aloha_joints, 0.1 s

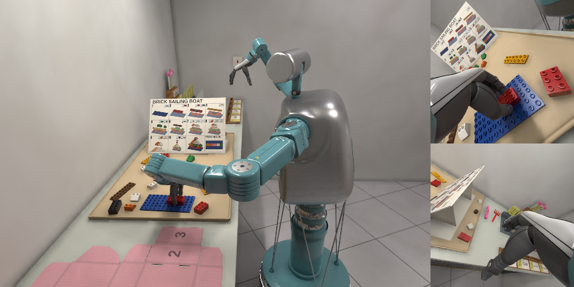R joints 118 67 -50 113 86 -115 48, 433 -351 323, 0 0 -100, 99 -14 0, 96, tips 15 -12 123, 21 106 124, 4 106 125. L joints 86 75 -75 84 121 -76 -74, 490 401 34, 2 0 -100, -21 98 -1, 25, tips 15 -27 124, 23 -66 125, 5 -67 125. Torso joints 217. Base. Camera 40 1137 617, 33 -86 -40, -94 -34 -5
[1.506, 1.303, -1.309, 1.473, 2.117, -1.323, -1.286, 0.26, 0.015, -0.027, 0.124, 0.023, -0.066, 0.125, 0.005, -0.067, 0.125, 2.052, 1.161, -0.870, 1.970, 1.507, -2.011, 0.846, 1.00, 0.015, -0.012, 0.123, 0.021, 0.106, 0.124, 0.004, 0.106, 0.125, 0.217, 0.000, 0.000, 0.000]

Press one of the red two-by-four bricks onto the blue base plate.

[1.513, 1.299, -1.303, 1.470, 2.115, -1.342, -1.279, 0.11, 0.019, -0.066, 0.106, 0.020, -0.041, 0.115, 0.005, -0.054, 0.120, 2.055, 1.160, -0.868, 1.969, 1.508, -2.014, 0.845, 1.00, 0.015, -0.012, 0.123, 0.021, 0.106, 0.124, 0.004, 0.106, 0.125, 0.217, 0.000, 0.000, 0.000]
